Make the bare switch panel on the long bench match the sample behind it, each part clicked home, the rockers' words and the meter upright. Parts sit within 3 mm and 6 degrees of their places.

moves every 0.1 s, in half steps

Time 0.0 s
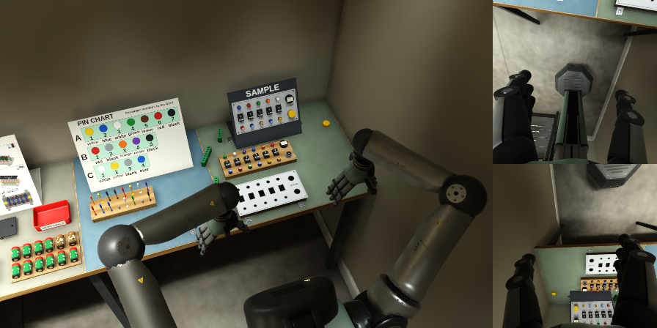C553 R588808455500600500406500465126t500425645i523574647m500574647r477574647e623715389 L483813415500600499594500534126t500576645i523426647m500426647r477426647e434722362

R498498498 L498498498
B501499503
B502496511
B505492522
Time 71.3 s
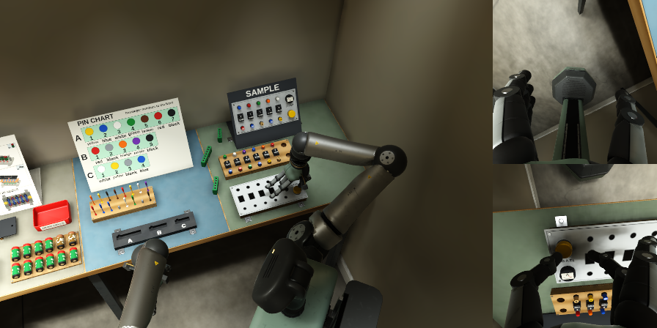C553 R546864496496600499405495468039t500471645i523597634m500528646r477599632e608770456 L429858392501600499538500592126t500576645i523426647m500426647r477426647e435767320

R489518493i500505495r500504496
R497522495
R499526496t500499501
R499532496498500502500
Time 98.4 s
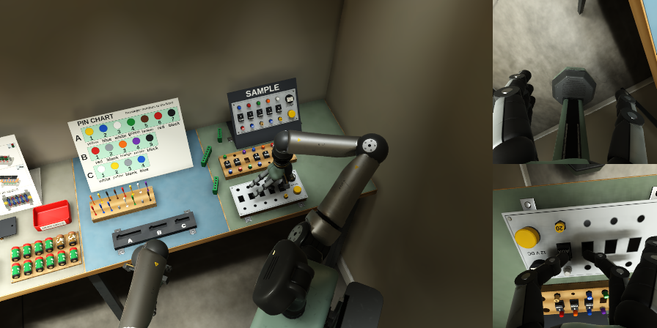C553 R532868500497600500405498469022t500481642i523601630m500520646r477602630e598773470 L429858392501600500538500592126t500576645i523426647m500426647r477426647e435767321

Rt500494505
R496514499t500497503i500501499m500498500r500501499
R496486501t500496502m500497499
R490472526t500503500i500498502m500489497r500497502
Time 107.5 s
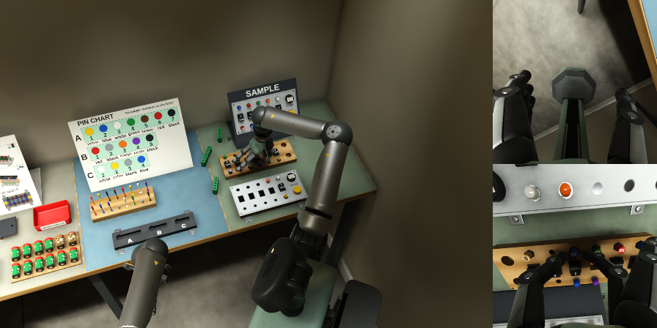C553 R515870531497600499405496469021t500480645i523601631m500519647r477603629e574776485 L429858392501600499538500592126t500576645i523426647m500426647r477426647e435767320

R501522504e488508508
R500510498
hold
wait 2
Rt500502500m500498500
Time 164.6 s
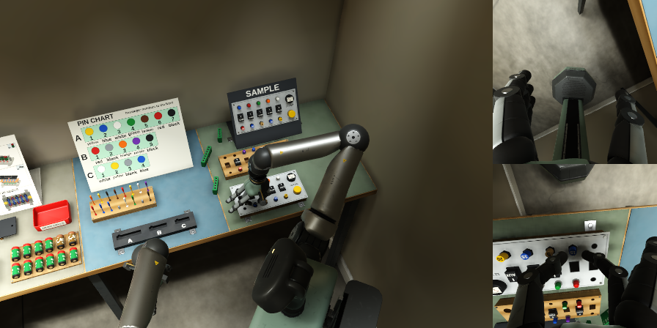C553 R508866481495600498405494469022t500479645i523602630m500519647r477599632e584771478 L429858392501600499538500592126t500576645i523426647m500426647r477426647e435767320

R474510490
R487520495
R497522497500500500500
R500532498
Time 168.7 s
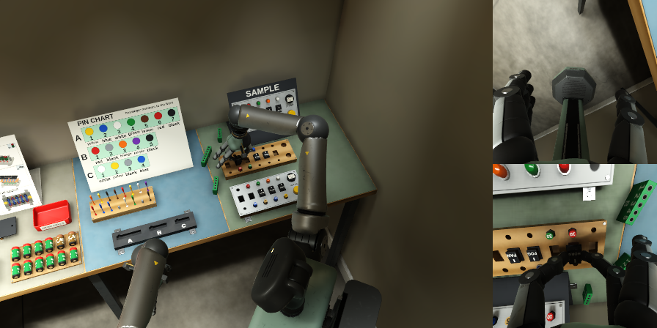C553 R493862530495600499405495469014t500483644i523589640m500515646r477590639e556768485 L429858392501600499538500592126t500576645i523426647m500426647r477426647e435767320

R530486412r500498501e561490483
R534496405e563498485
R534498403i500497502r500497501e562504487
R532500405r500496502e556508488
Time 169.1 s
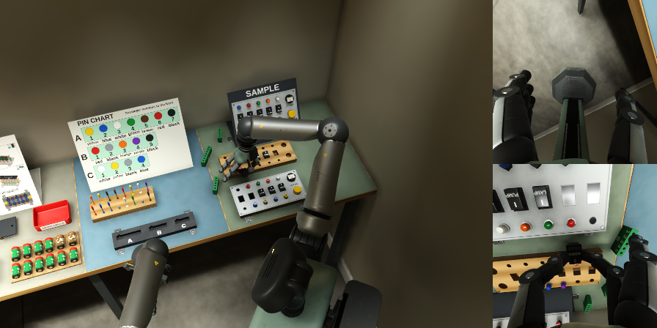C553 R500861510495600500405495469014t500483644i523585642m500515646r477587641e571768481 L429858392501600499538500592126t500576645i523426647m500426647r477426647e435767320

R529502406498500502500r500495502e550508487
R525506424i500500499r500495503e539508490
R522514439i500501499r500495502e525510497
R512520466i500500499r500495502e507512506
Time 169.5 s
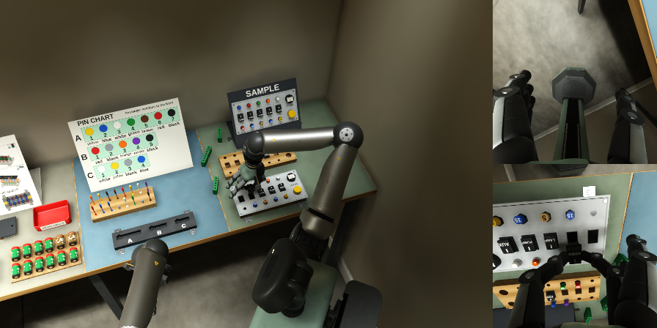C553 R505863494494600499405494469014t500483644i523584643m500515646r477581644e580770479 L429858392501600499538500592126t500576645i523426647m500426647r477426647e435767320

R505522485i500497502r500497501e498512508
R501514494e494508507
Ri500496502e495504505
Ri500499500
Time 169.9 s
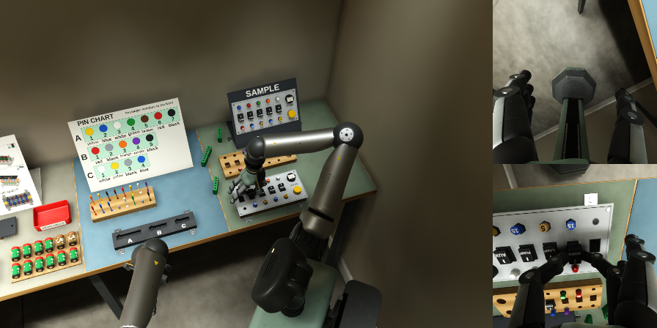C553 R506866492495600498405494469014t500483644i523581644m500515646r477578645e581771480 L429858392501600499538500592126t500576645i523426647m500426647r477426647e435767320

hold
R502498498i500499500
R502500498500500498500
R502502500i500497501
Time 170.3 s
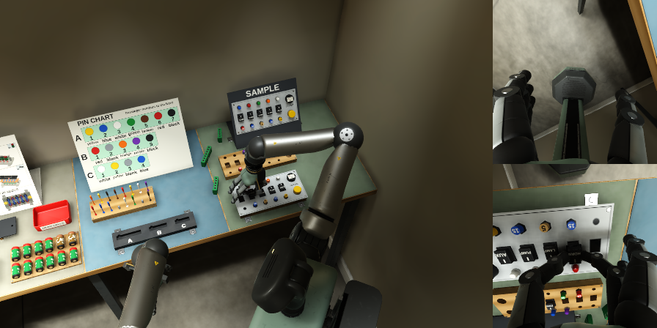C553 R506866492495600498405495469014t500483644i523579644m500515646r477578645e580771480 L429858392501600499538500592126t500576645i523426647m500426647r477426647e435767320

R502506500
R500508498
R501512496
R503514497
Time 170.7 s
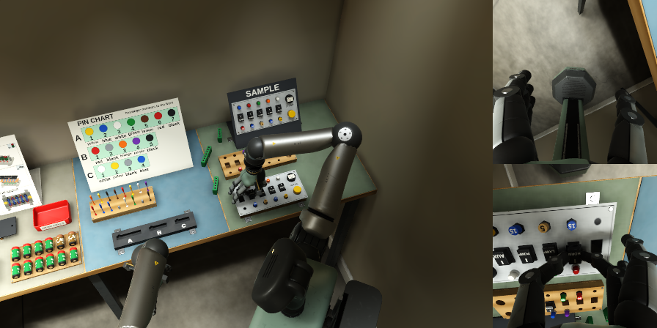C553 R506868492495600498405495469014t500483644i523577645m500515646r477578645e580772481 L429858392501600499538500592126t500576645i523426647m500426647r477426647e435767320

R502518498
R500518500
hold
hold
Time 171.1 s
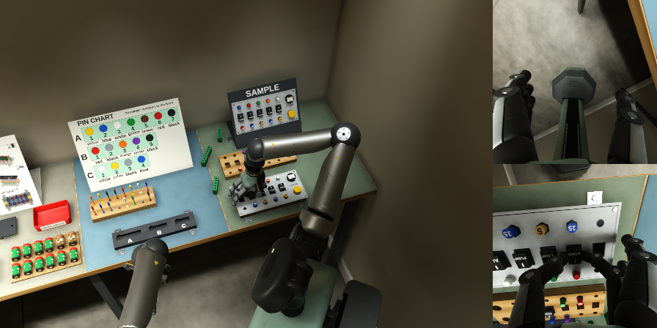C553 R506871492495600498405495469014t500483644i523577645m500515646r477578645e579774482 L429858392501600499538500592126t500576645i523426647m500426647r477426647e435767320

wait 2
Rt500511496m500483493
Rt500504499m500494498
Rt500499500m500500501
Rm500501500
Rt500499500
Rt500499500m500500499
Rt500498500m500501500
Rt500497500m500501500
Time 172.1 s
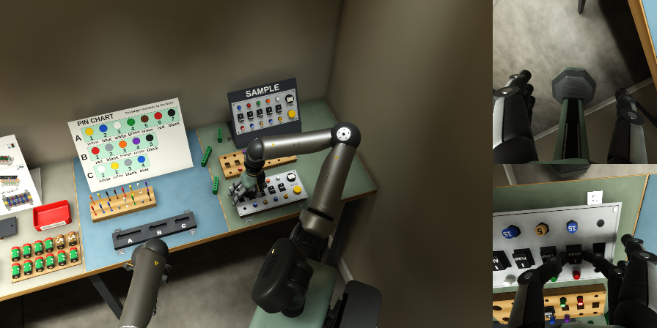C553 R506871492495600498405495469020t500480644i523577645m500518646r477578645e579774482 L429858392501600499538500592126t500576645i523426647m500426647r477426647e435767320

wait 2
R502496498t500498500
R502486498
R499476496
R487472493i500506497m500501500r500506497
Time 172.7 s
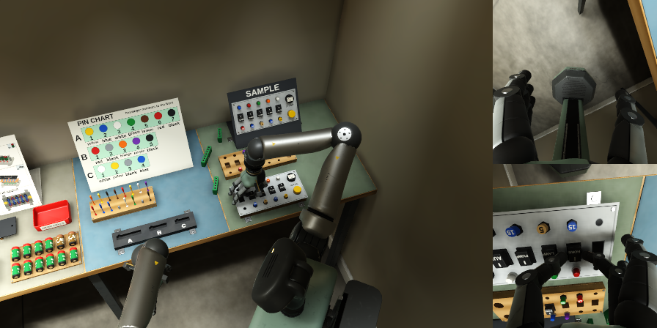C553 R506868492495600498405495469022t500479644i523577645m500518646r477578645e580773481 L429858392501600499538500592126t500576645i523426647m500426647r477426647e435767320

R478476489t500500501i500513493m500502500r500515492
R478490489i500514492r500517490
R483506492i500513492r500515490
R491518496i500511493r500511492
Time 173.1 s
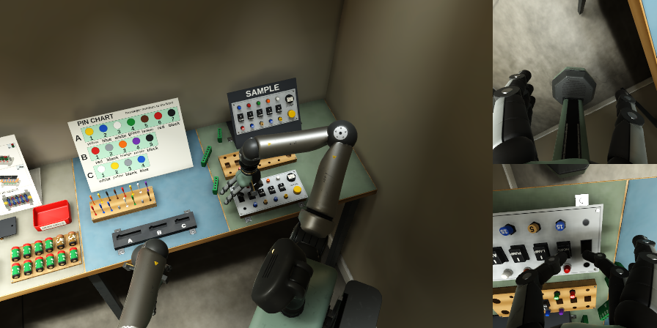C553 R501867491496600498405495469024t500478645i523591637m500520646r477595635e576771482 L429858392501600499538500592126t500576645i523426647m500426647r477426647e435767320

R497522497i500509494r500507494
R501526496t500499500i500507495
R500534498
R498534498t500498502
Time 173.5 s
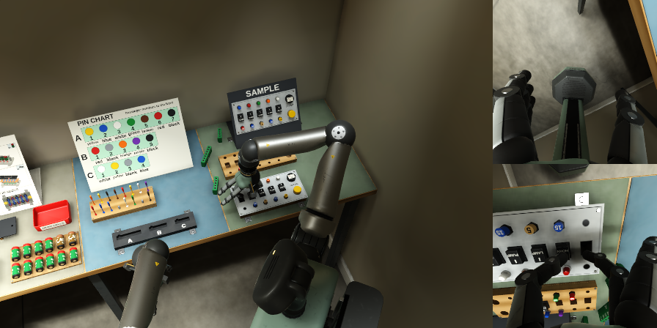C553 R501868491497600500405497469022t500480642i523601631m500520646r477601630e574772483 L429858392500600500538500592126t500576645i523426647m500426647r477426647e435767320

Rt500497503i500502498
Rt500496504
hold
R498524498t500495504m500499501r500501499
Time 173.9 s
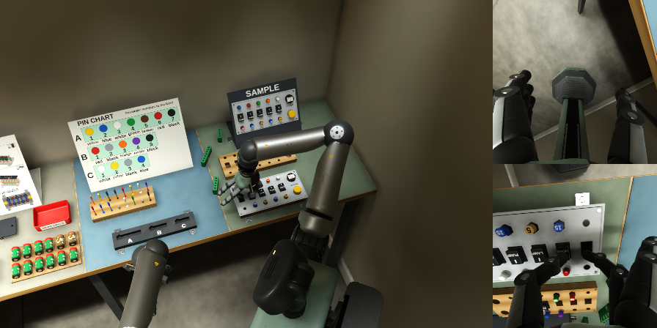C553 R501868491498600500405498469022t500480642i523600631m500520646r477602630e573771483 L429858392501600500538500592126t500576645i523426647m500426647r477426647e435767321

R498502498t500499503
R501478506t500500502m500499500
R507474541t500501500i500502498m500493498r500499501
R513478577t500501500i500503497m500500499r500500501
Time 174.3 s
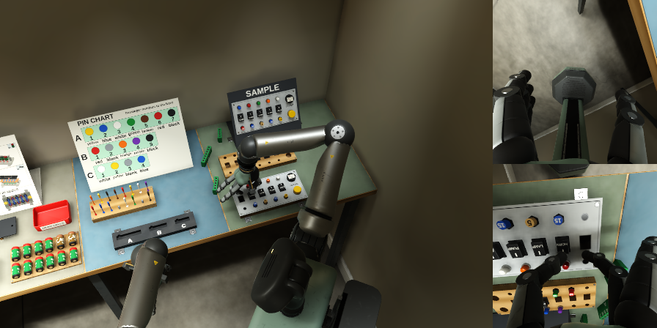C553 R501865495496600499405496469021t500479645i523600631m500518646r477602629e575771482 L428859392501600499538500592126t500576645i523426647m500426647r477426647e435767320

R516490594502500500500m500501500
R514496600502500498500i500504496
R514500600503500497500e459492507
R514502600503500497500i500503498e451492507
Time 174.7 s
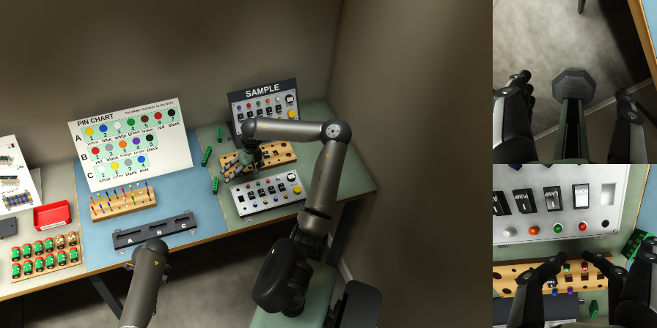C553 R504865516497600499405497469021t500479645i523600631m500518646r477602629e570770483 L429858392501600499538500592126t500576645i523426647m500426647r477426647e435767320

R513500597503500497500
R513498597503500497500
R513500595
R514504593502500498500
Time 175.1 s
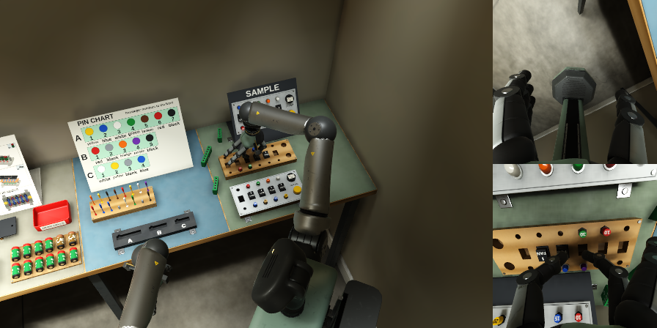C553 R507865538500600499405500469022t500479645i523602629m500518646r477602629e559770486 L429858392501600499538500592126t500576645i523426647m500426647r477426647e435767320

R510516572
R507528549
R505530524
R503524505
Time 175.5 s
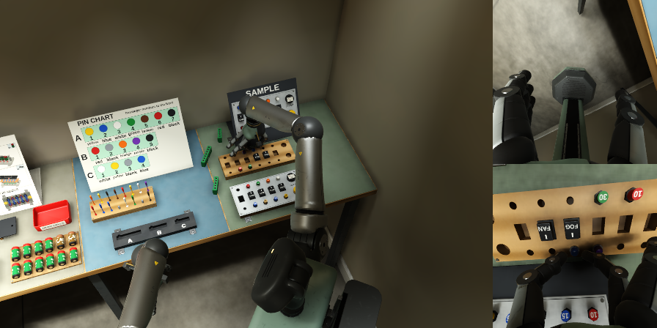C553 R509871551501600500405500469022t500479645i523602629m500518646r477602629e551775489 L429858392501600499538500592126t500576645i523426647m500426647r477426647e435767320

R503512497
R501502496
hold
hold
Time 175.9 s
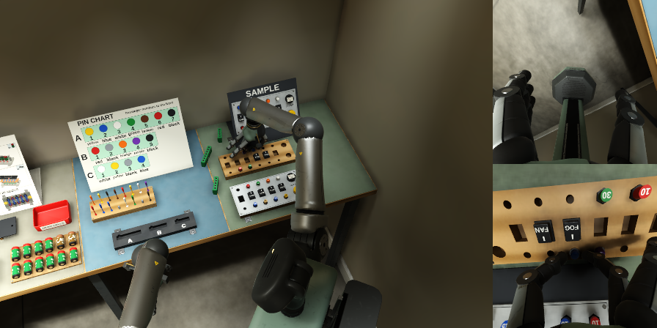C553 R509872551500600500405500469022t500479645i523602629m500518646r477602629e551776490 L429858392501600499538500592126t500576645i523426647m500426647r477426647e435767320

R501500496t500501500m500499500
R501500496t500504500m500496500
Rt500504500
Rt500504500m500496500
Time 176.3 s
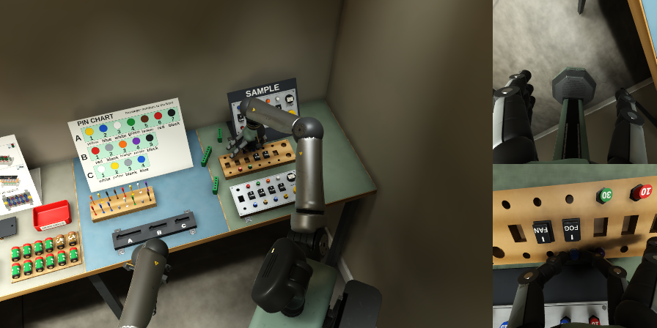C553 R509873551500600500405500469016t500482645i523602629m500516646r477602629e551776490 L429858392501600499538500592126t500576645i523426647m500426647r477426647e435767320

Rt500504500m500496500
Rt500504500m500496500
R500496498t500502500
R500492498t500505498i500498501m500492497r500499501
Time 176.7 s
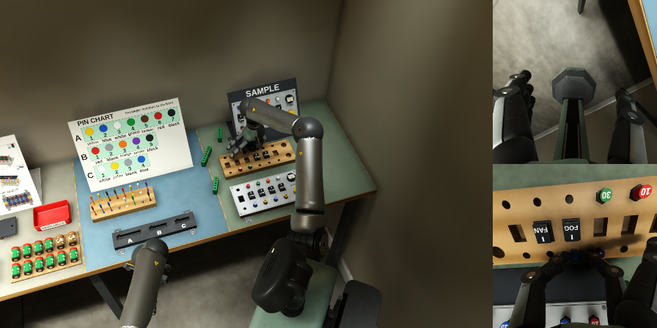C553 R509873551500600500405500469011t500484645i523602629m500513647r477602629e551776490 L429858392501600499538500592126t500576645i523426647m500426647r477426647e435767320

R501474496t500510495i500494505m500483492r500496504
R501456494t500515493i500494505m500477488r500494505
R497444477i500494505m500478489r500493505
R490446455t500514494i500494505m500478489r500494505
